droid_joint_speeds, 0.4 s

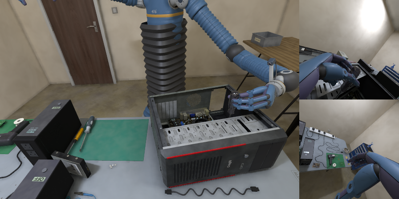R joints 106 19 -83 75 -109 84 -124, 870 12 627, 0 0 -100, 100 0 0, 116, tips 15 -27 139, 23 111 142, 6 111 142, -11 112 137. L joints -10 46 45 72 116 -58 3, 516 899 242, 64 -74 -21, -77 -64 -8, 29, tips 15 -21 145, 24 -66 142, 6 -65 142, -9 -36 58. Torso joints 469. Camera 1057 1096 598, -50 -67 -55, -76 64 -9

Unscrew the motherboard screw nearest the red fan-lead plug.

[0.00, 0.00, 0.00, 0.00, 0.00, 0.00, 0.00, 0.00, 0.000, 0.000, 0.000, 0.000, 0.000, 0.000, 0.000, 0.000, 0.000, 0.000, 0.000, 0.000, 0.01, -0.01, 0.00, -0.01, 0.00, -0.01, -0.02, 0.88, 0.000, 0.005, 0.002, 0.001, -0.002, 0.000, -0.001, -0.004, 0.001, 0.000, 0.000, 0.000, 0.000]
